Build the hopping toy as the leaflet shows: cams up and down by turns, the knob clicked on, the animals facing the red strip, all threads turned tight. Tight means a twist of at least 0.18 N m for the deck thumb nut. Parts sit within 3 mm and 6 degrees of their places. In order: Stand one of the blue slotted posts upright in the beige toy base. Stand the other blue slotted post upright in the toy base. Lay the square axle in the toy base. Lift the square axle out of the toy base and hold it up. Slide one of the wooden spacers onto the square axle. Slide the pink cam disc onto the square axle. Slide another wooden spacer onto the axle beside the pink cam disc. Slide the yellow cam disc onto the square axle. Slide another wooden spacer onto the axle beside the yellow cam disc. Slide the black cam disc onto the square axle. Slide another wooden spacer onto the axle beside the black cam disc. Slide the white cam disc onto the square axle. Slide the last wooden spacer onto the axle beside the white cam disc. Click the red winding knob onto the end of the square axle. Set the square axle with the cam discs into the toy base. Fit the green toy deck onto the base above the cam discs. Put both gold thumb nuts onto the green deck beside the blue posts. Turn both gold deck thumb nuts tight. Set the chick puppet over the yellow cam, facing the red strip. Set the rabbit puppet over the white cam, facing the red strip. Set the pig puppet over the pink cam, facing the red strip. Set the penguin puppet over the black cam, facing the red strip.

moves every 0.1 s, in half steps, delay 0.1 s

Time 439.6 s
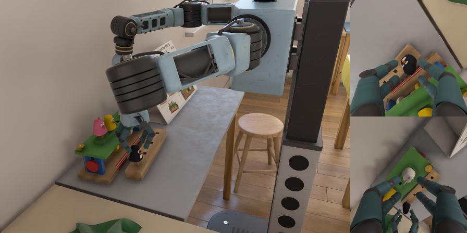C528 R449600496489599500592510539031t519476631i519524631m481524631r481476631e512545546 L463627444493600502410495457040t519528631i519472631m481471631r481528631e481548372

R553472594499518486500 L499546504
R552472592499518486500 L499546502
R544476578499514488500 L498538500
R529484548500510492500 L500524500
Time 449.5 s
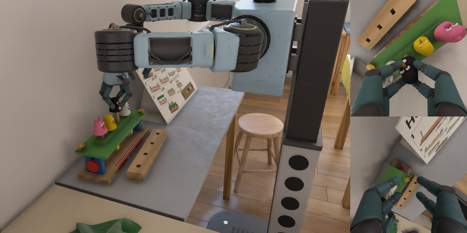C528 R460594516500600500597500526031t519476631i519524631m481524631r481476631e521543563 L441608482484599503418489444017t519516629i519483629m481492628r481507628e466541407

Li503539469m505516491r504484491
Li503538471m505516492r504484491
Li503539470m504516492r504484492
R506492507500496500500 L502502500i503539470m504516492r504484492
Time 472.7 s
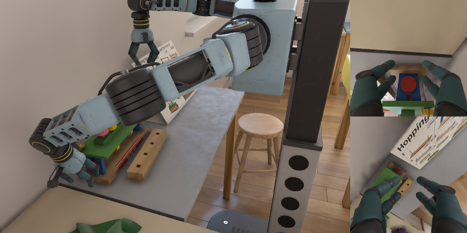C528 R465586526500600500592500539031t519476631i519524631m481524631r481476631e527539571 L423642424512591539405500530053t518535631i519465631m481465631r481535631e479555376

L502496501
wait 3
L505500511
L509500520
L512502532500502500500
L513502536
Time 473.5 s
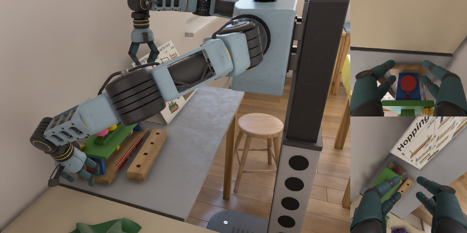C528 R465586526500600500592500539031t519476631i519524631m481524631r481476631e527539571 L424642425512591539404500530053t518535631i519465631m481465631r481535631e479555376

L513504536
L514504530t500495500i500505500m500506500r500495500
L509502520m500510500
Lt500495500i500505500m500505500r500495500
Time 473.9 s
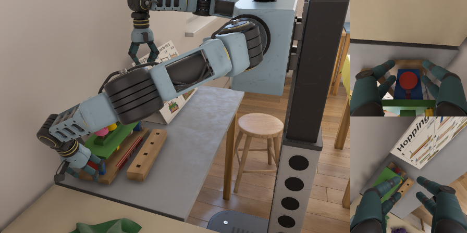C528 R465586526500600500592500539031t519476631i519524631m481524631r481476631e527539571 L425643431512591539405500530051t518534631i519466631m481466631r481534631e478555378

Lt500495500i500505500m500505499r500495500
Lt500495500i500505500m500504499r500495500
Lt500500501i500501500m500502500r500499500
Lt500498500i500505499m500506499r500495499
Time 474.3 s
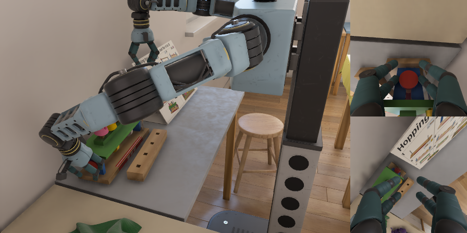C528 R465586526500600500592500539031t519476631i519524631m481524631r481476631e527539571 L426643432512591539405500530039t518527631i519472631m481472631r481528631e478556378

Lt500496499i500508498m500510498r500491498
Li500508498
Lt500494499i500508499m500512498r500489498
Lt500501500i500496501m500501500r500498500
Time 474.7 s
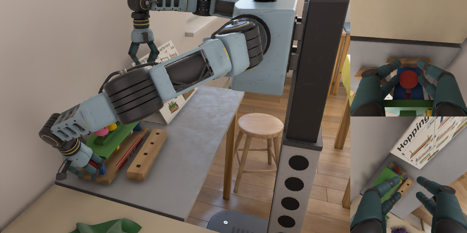C528 R465586526500600500592500539031t519476631i519524631m481524631r481476631e527539571 L426643432512591539405500530029t519524630i519479630m481474631r481527631e478556378

Lt500503501m500501500r500497500
Lm500502500
L502498501500500502500r500496500
L504498501501500506500i500499501m500504500r500495500
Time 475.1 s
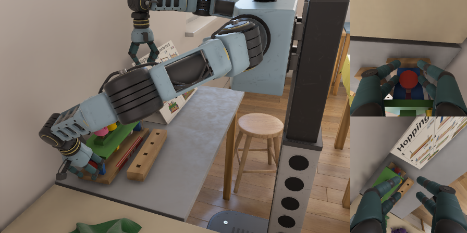C528 R465586526500600500592500539031t519476631i519524631m481524631r481476631e527539571 L426643432512591539405500530032t518525631i519476630m481473631r481528631e478556378

L504498499502500510500
L504498499503500514500m500505499
L504498499505500513500r500494499
L504498501506500515500m500505499
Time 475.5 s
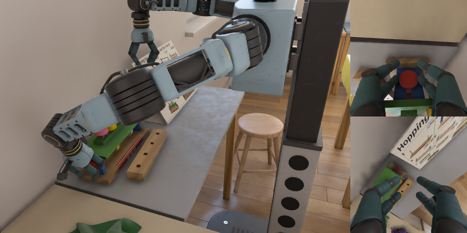C528 R465586526500600500592500539031t519476631i519524631m481524631r481476631e527539571 L426643432508591540405495530034t518525631i519475631m481473632r481527632e479555376

L502498501506500515500m500505499r500493499
L502498501504500516500m500506499
L502498501503500514500
L502498501502500510500m500507498r500493498
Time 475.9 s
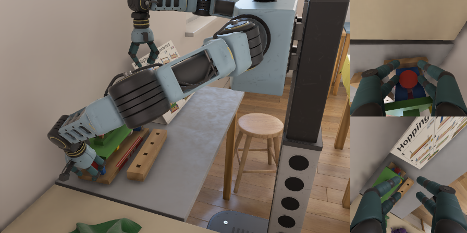C528 R465586526500600500592500539031t519476631i519524631m481524631r481476631e527539571 L426643432500590543406485530034t518525631i519475631m481473632r481527632e482555372

Lr500492498
hold
Lm500508498r500492498
Lt500506500i500494500m500502499r500498499
Lt500510500i500490500m500497499r500504499
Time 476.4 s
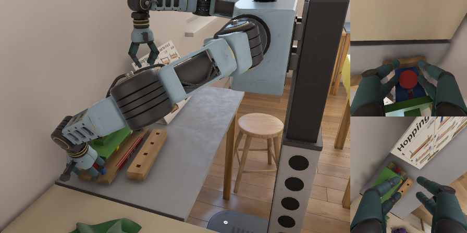C528 R465586526500600500592500539031t519476631i519524631m481524631r481476631e527539571 L426643432496590544406481530034t518525631i519475631m481473631r481526632e483554371

Lm500495499r500505499
Lm500495499r500506499
Lm500495500r500505500
hold
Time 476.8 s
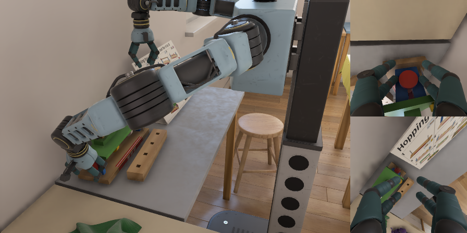C528 R465586526500600500592500539031t519476631i519524631m481524631r481476631e527539571 L426643432496590544406481530052t518534631i519466631m481469630r481531631e483554371

L504498499t500503500i500496500m500495501r500505501
L500498492
L498494482
L495488462500496500500i500499500m500498500r500502500
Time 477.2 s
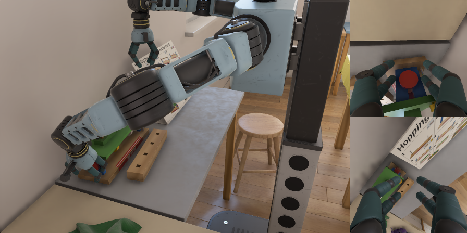C528 R465586526500600500592500539031t519476631i519524631m481524631r481476631e527539571 L426643432496590544406481530057t518537631i519463631m481464631r481536631e483554371

L502476450497486497500
L532448457493460487500
L571422478486434479500
L604414503483416475500
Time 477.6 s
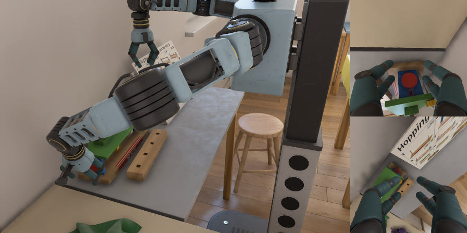C528 R465586526500600500592500539031t519476631i519524631m481524631r481476631e527539571 L426639425495591542404484521059t518538631i519462631m481462631r481538631e487552366

L618420526484408477500
L622444552484404479500
L616470574487402483500
L594506594490404484500
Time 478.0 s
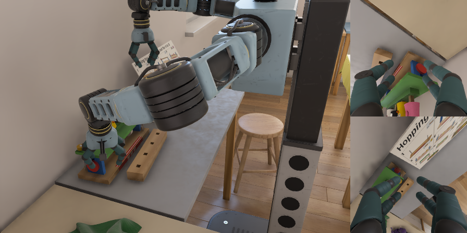C528 R465585526500600500592500539031t519476631i519524631m481524631r481476631e527539571 L445626427488595528405497470059t518538631i519462631m481462631r481538631e498547357

L571532604491408488500e411516574
L542542593494424493500e410520585
L520538569495444497500e430518573
L507524537500468498500
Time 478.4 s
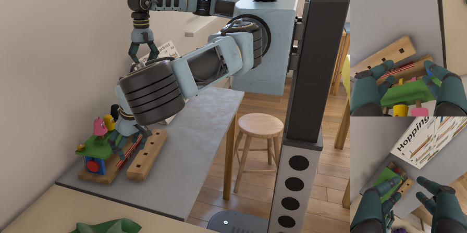C528 R465586526500600500592500539031t519476631i519524631m481524631r481476631e527539571 L458630443484598514435500424059t518538631i519462631m481462631r481538631e486549366

L504510516
hold
L502498500500498500500
hold
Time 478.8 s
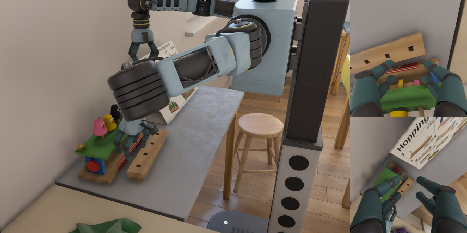C528 R465586526500600500592500539031t519476631i519524631m481524631r481476631e527539571 L458633448483598511446500416059t518538631i519462631m481462631r481538631e481551372

hold
hold
hold
hold
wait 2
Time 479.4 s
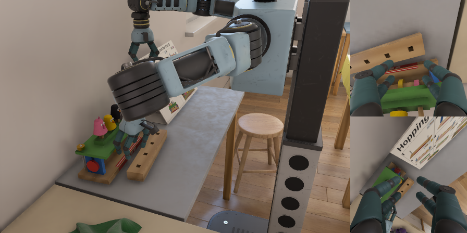C528 R465586526500600500592500539031t519476631i519524631m481524631r481476631e527539571 L458633448483598511446500416059t518538631i519462631m481462631r481538631e481551372

L500500500
hold
L502500500
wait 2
L502490475498502499500
L499482447494504493500
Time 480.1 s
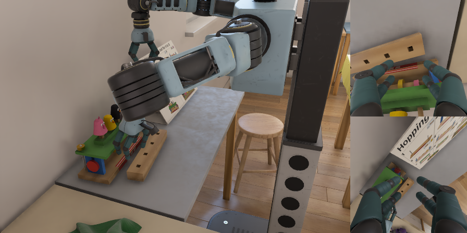C528 R465586526500600500592500539031t519476631i519524631m481524631r481476631e527539571 L458633448483598511446500416059t518538631i519462631m481462631r481538631e481551372

L496468410491506490500
L495460382488508484500
L495454365487510483500
L496452363487510481500
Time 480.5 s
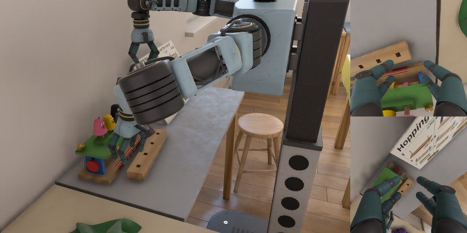C528 R465586526500600500592500539031t519476631i519524631m481524631r481476631e527539571 L458629434488599507444499417059t518538631i519462631m481462631r481538631e490548363

L497460383488510484500
L498468410491508488500
L499480447494504491500
L500490475
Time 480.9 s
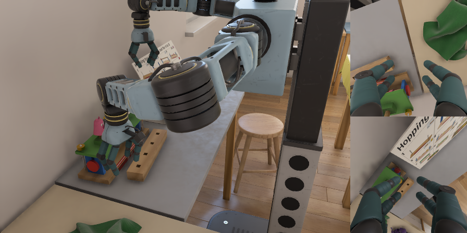C528 R465586526500600500592500539031t519476631i519524631m481524631r481476631e527539571 L457621413498600502439500421059t518538631i519462631m481462631r481538631e503546354

hold
hold
hold
hold
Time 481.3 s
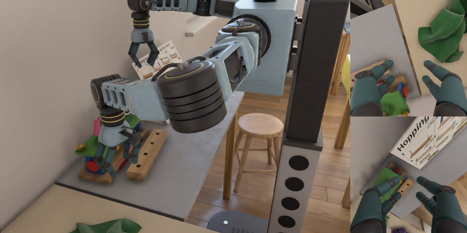C528 R465586526500600500592500539031t519476631i519524631m481524631r481476631e527539571 L457620410500600500438501421059t518538631i519462631m481462631r481538631e505545353

hold
hold
hold
hold
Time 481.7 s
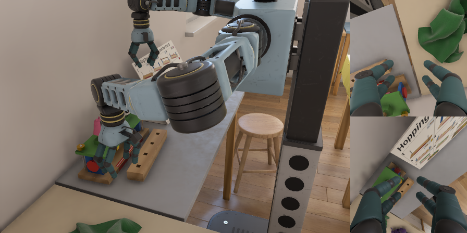C528 R465586526500600500592500539031t519476631i519524631m481524631r481476631e527539571 L457620410500600500438500421059t518538631i519462631m481462631r481538631e505545353

hold
hold
hold
hold
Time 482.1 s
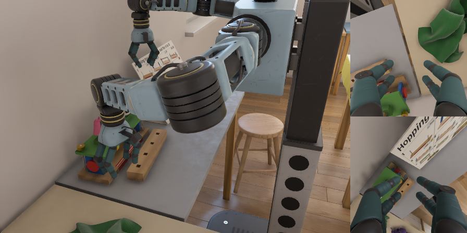C528 R465586526500600500592500539031t519476631i519524631m481524631r481476631e527539571 L457620410500600500438500421059t518538631i519462631m481462631r481538631e505545353

done
